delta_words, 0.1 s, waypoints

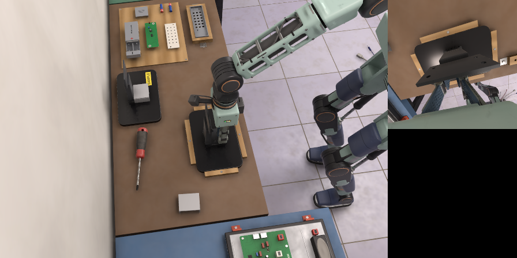R 65 961 570, 0 100 1, -13 -1 99, 15. Base. Camera 1809, -2 85 52, 100 2 0

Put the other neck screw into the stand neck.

R right 1 up 5 away 1 tipaway 0
